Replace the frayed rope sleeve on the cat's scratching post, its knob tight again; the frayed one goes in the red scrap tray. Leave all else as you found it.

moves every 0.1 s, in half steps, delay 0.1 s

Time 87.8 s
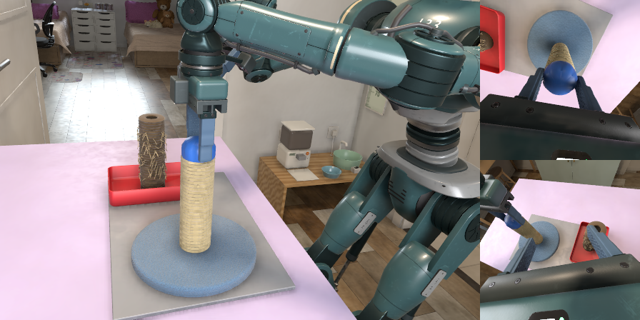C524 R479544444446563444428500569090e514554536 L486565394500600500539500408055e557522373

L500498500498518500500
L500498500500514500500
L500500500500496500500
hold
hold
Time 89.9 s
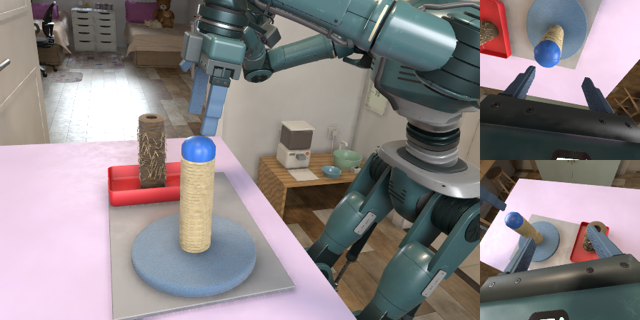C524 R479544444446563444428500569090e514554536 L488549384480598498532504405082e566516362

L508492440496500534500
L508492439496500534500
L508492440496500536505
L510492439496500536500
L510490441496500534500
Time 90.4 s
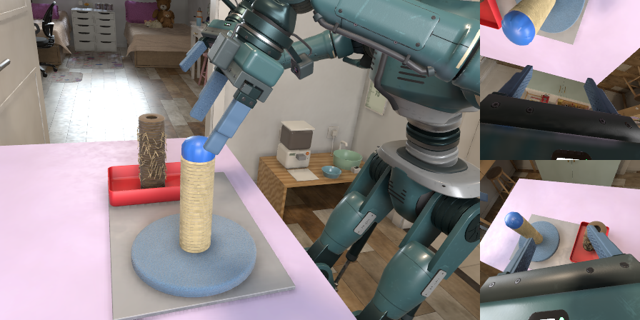C524 R479544444446563444428500569090e514554536 L490547368449586494529511405092e585521347

L509492443497500532500
L508492453497500528503
L506494464496500522500
L504496478498500514500
hold
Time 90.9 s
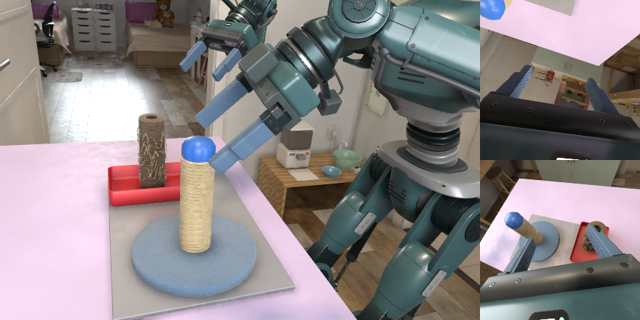C524 R479544444446563444428500569090e514554536 L492545355428569492526515405095e601526340

hold
hold
hold
hold
hold
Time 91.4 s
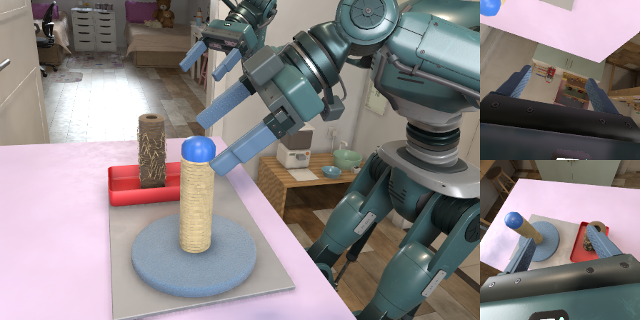C524 R479544444446563444428500569090e514554536 L493545354426567491525515404095e603526340

hold
hold
hold
hold
hold
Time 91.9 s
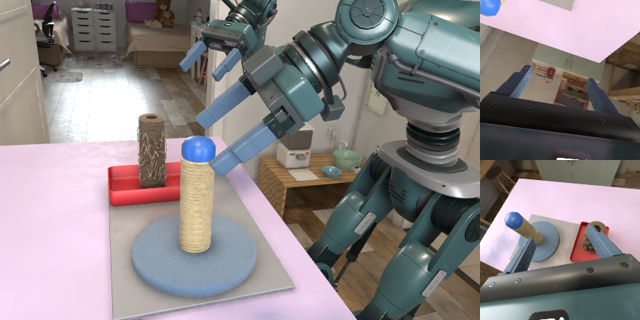C524 R479544444446563444428500569090e514554536 L493545354426567491525515404095e603526340

done
